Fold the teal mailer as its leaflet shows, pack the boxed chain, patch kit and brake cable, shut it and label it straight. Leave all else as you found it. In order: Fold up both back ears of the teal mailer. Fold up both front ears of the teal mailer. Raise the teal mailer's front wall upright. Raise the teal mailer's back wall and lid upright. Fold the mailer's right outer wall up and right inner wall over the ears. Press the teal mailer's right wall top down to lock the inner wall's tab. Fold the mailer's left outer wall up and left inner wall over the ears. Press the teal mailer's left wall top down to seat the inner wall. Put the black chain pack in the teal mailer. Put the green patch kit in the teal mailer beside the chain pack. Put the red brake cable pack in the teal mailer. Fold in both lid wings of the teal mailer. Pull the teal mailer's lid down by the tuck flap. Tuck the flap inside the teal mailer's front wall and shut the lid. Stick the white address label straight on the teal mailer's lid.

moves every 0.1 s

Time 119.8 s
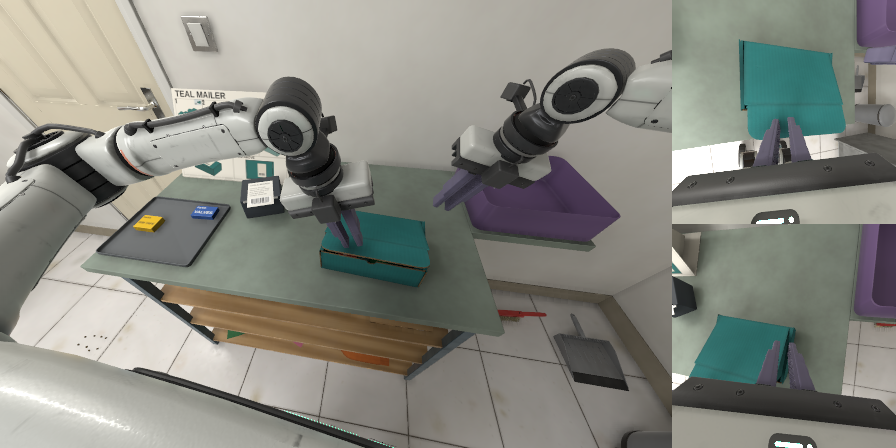C547 R556583345481594529595525482016e613514261 L509589321532594511595469495016e415542314 E514547

R484514540489499509500 L497522495490493494500
R484513537490499509500 L498521497490493495500
R483514533492499507500 L498519498491493495500
R483517530495499505500 L499518499492494495500
R482520526496500504500 L499518499493494495500
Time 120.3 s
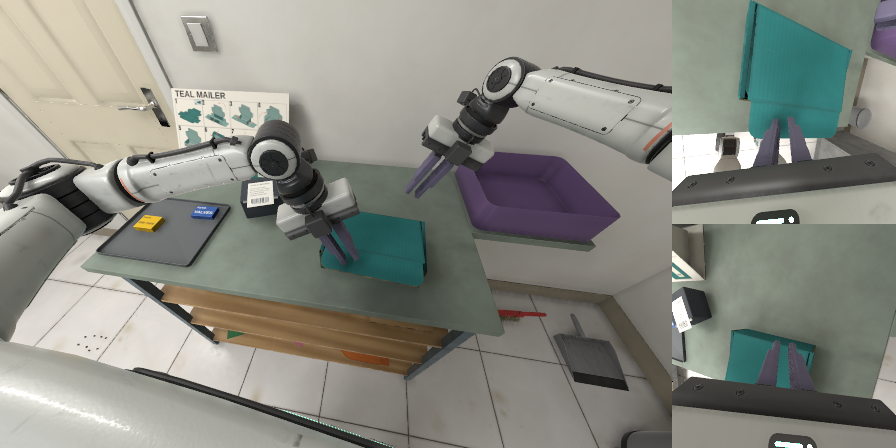C547 R547592364466593513591536480016e591527281 L507601319541591499591460513016e407551309 E514547

R479528520500500502500 L499518500493493495500
R475537515504500500500 L499519501493493495500
R474541511507501499500e492517503 L500516502495494495500e490507492
R475540508508501498500e497513502 L500513504497496496500
R482533501 L501512506497497497500
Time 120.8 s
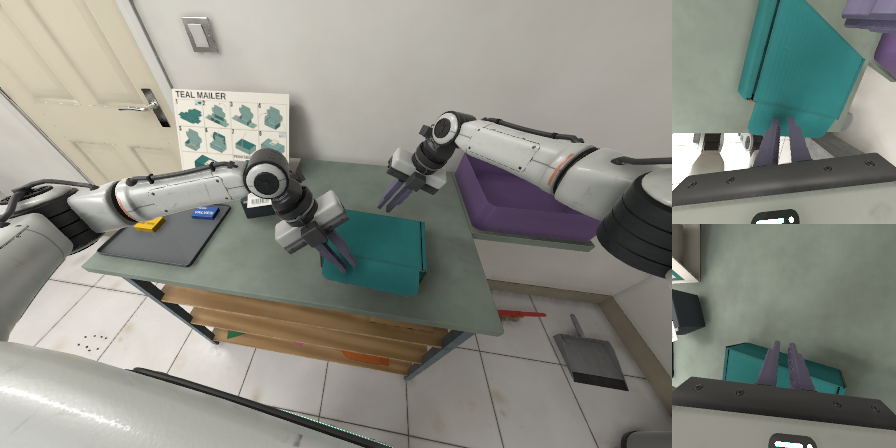C547 R533612370466592520591537483016e579538287 L507608320550587494584453527016e402557305 E514547

R491526496502500500500 L501513507497497498500
R498514497 L501511506
R500505499501500500500 L501508504
hold
hold
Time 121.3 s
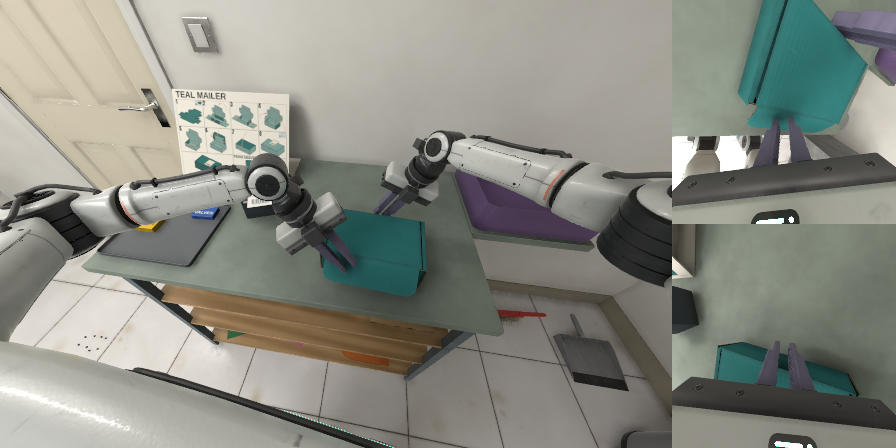C547 R531617369467592522591537483016e581540286 L508610321551586493583453530016e401558305 E514547

hold
hold
hold
R501501502
hold
hold
